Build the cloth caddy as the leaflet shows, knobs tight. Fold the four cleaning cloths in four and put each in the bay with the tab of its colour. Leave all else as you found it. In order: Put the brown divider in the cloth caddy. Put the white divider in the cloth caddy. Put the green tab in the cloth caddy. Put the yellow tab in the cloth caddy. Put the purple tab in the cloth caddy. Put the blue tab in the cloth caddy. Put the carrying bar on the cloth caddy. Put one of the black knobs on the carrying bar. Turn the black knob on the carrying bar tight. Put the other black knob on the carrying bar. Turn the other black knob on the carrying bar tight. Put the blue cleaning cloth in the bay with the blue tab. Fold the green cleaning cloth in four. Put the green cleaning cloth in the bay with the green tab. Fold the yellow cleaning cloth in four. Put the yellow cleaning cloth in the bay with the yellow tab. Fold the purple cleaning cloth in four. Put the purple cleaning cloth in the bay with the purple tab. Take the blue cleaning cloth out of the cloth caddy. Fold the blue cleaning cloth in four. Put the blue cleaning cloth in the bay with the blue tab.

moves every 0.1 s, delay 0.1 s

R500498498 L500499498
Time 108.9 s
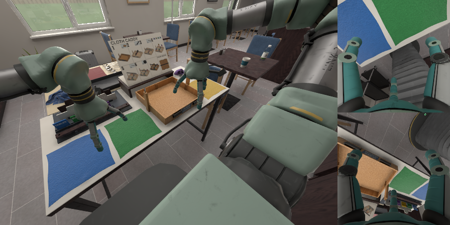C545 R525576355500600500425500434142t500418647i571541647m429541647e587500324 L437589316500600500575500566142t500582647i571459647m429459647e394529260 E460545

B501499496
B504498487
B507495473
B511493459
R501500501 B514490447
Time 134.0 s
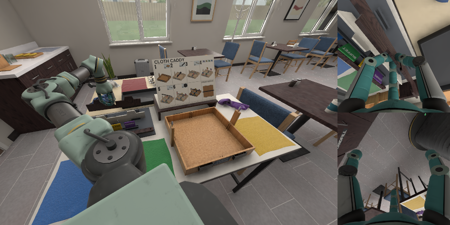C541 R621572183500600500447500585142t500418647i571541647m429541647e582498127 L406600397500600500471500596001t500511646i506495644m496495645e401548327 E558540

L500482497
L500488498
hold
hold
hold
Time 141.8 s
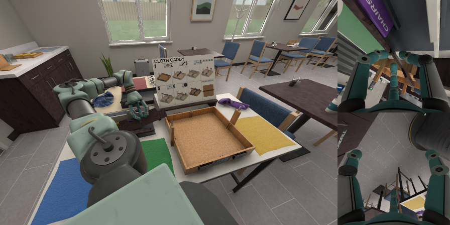C541 R617578185500600500448500585142t500418647i571541647m429541647e577504129 L458618379535581453478556580028t500522647i519489647m481489647e408560343 E558540

L504508492
L503506493e498506497
hold
L501501497
hold
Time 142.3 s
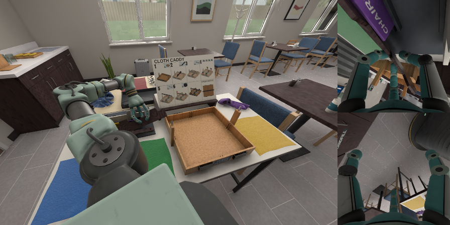C541 R617578185500600500448500585142t500418647i571541647m429541647e577504129 L460621377535581453478555580028t500522647i519489647m481489647e407562342 E558540

hold
hold
Lt500496500i496502500m504502500
Lt500495500m505502500
Lt500495500i496503500m505502500
Lt500495500i496503500m505503500
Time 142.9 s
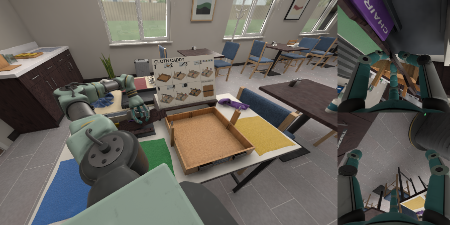C541 R621572183500600500447500585142t500418647i571541647m429541647e582498127 L462615373535581454477556580021t500518647i516490647m484490647e409556338 E558540

Lt500495500i495503500m505503500
Lt500495500i495503500m505503500
Lt500495500i495503500m501501500
Lt500499500i495504499
Li494504499
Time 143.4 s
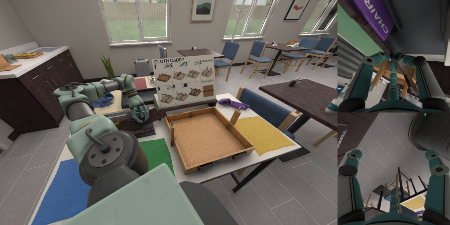C539 R619577185500600500447500585142t500418647i571541647m429541647e579502129 L460620375535581454477556580010t500512647i511492648m488492647e407561340 E558540

Li494505499
Lt500500499i494505498m500501499
Lt500494497i493506495m507505496
Lt500487494i485511489m516510491
Lt500480490i479514483m522513485
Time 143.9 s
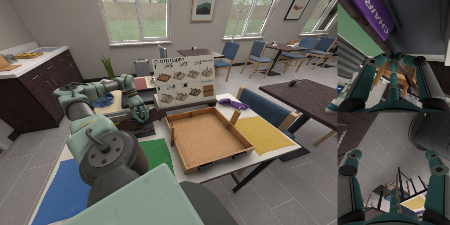C539 R619577185500600500447500585142t500418647i571541647m429541647e579502129 L460620375535581454477555580005t500513647i506494647m491494646e407561341 E558540

Lt500479488i480515482
Li479515483m520513485
Lt500481489i480515483
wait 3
L499498500
L498496500
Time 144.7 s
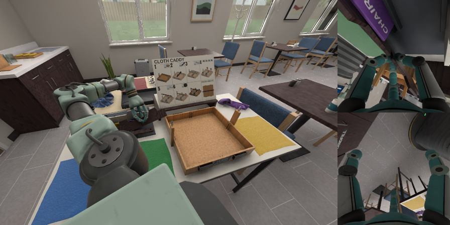C541 R621572183500600500447500584142t500418647i571541647m429541647e582497127 L462615373535581454477556580002t500511646i504494646m493494645e409556338 E558540

L497494502
L497492502m519513485
L497490503
L497488503
L497486502
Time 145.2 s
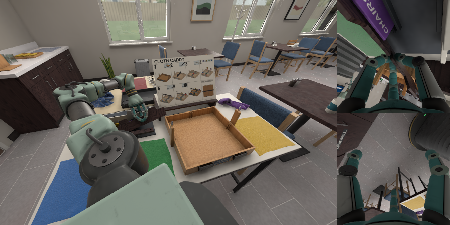C541 R621572183500600500447500585142t500418647i571541647m429541647e582497127 L461613374535581454477555580002t500511646i504494646m494494645e410555339 E558540

L498484500
L499483498
L499482496
L500481495
L500481495500500501500
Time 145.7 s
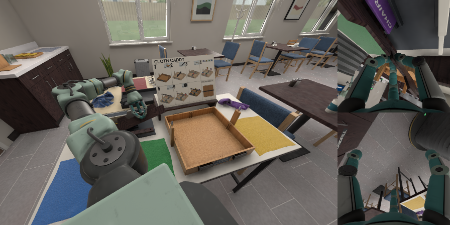C541 R621572183500600500447500585142t500418647i571541647m429541647e582497127 L460608374535581454477555580002t500511646i504494646m494494645e409553338 E558540

L502481495502500501500
L503483494504501503500
L506485493507501505500
L508487492509502506500e496502495
L509488491511502508500
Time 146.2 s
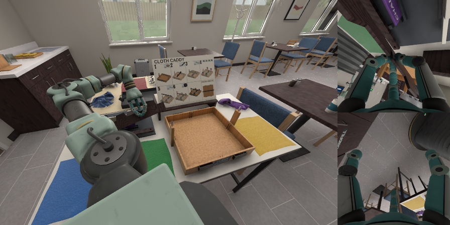C541 R621572183500600500447500585142t500418647i571541647m429541647e582497127 L461603373533584456476552582002t500511646i504494646m494494645e408552337 E558540

L510489491512502508500
L510489491513502509500
L510490491513502509500
L510490491513502508500
L510490491513502508500
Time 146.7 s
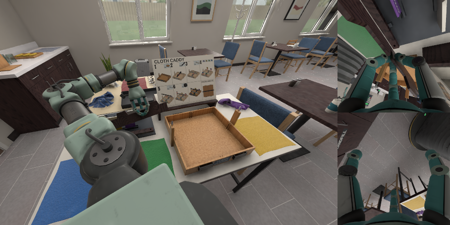C541 R621572183500600500447500585142t500418647i571541647m429541647e582497127 L464599370523592469473537589002t500511646i504494646m493494645e406552335 E558540

L510490491513502508500
L510490491513502509500
L510491491513503509500
L510491491512503509500
L509491491512503508500
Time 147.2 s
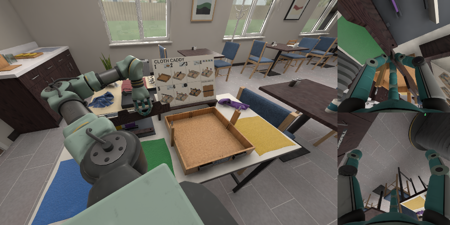C541 R621572183500600500447500585142t500418647i571541647m429541647e582497127 L468596368510599486473516595002t500511646i504494646m493494645e407551336 E558540

L508492492511502507500
L506493493509501506500
L505494495507501505500
L503496496
hold
